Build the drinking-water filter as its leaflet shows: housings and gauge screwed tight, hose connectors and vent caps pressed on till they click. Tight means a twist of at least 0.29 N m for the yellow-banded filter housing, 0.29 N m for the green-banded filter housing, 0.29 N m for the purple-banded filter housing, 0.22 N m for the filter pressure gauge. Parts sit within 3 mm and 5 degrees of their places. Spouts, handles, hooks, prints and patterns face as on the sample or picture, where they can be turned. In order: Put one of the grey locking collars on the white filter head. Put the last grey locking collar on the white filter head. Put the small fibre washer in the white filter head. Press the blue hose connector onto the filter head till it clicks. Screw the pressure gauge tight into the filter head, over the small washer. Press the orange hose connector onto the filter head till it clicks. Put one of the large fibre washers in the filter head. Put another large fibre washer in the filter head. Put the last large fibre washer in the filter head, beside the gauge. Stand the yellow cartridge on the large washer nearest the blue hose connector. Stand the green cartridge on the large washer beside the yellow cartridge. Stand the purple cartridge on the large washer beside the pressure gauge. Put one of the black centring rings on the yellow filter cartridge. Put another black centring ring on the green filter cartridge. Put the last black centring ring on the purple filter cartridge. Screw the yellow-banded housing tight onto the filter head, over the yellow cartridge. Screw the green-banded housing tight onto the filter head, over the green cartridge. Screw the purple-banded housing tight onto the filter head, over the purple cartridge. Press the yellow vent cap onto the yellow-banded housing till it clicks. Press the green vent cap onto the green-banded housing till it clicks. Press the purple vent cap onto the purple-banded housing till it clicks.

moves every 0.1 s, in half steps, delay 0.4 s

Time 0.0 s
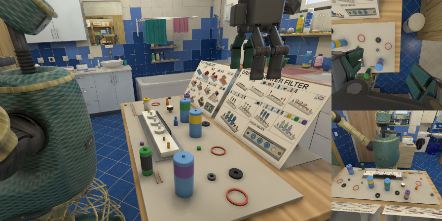C521 R546519350500600500497500400112e444465284

hold
B500500496
B500500486
B500500472
R498498496 B500500459
B500500448
R498500498 B500500438
B500500431
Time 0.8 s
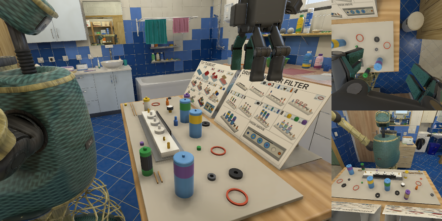C521 R544519346499600499494499400112e442465283

R498498498 B500500426
B500500425
B500500426
B500500430
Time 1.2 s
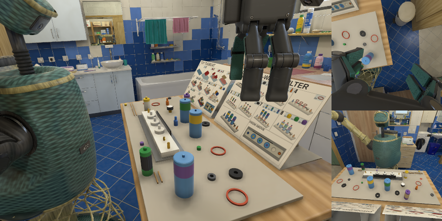C521 R531520318499600500478500402112e423465274

B500500436
R500500502 B500500446
R502500504 B500500456
B500500468
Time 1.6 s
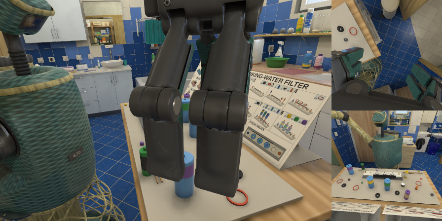C521 R507519284500600500457500410112e392466266

R504500504 B500500482
B497500494
R504500504 B489500500
R500498504 B477500501
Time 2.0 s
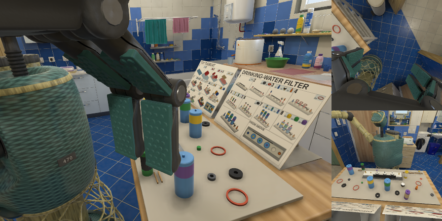C521 R487519265500600500443500418112e368466264

B464500501
B453500501
B446500501
B440500501
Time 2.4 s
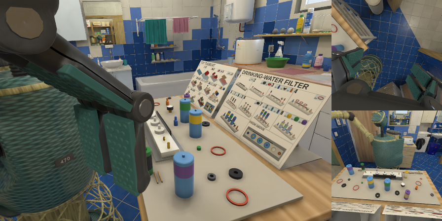C521 R482520264499600500442500419112e362465266

B437500501
B437500501
B440500501
B445500501
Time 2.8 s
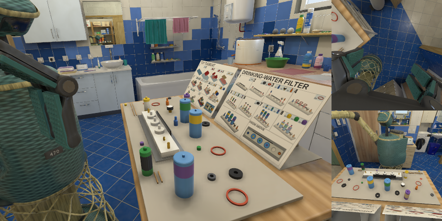C521 R465519277499600500442500419112e347465277

B455500500
B466500500
B479500500
hold
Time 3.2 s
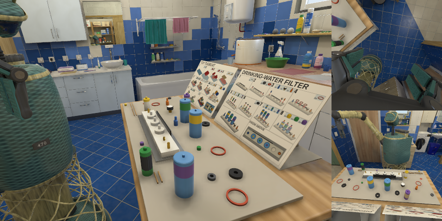C521 R444519293500600500442500418112e326465292

B498500506
B500500516
B500500527
R503498506 B501500536
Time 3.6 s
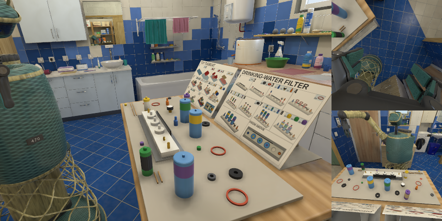C521 R434519301500600500442500418112e313465301

B501500546
R504500502 B500500555
B500500562
R501498506 B500500568
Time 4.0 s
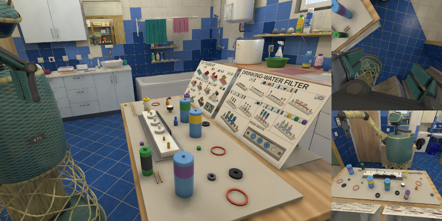C521 R442519307500600500447500415112e319465301

B500500573
B500500577
B500500580
B500500581
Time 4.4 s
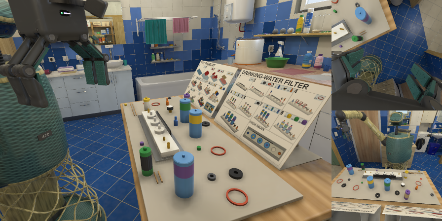C521 R464519330500600500462500407112e342465303

B500500580
B500500576
B500500574
B500500569
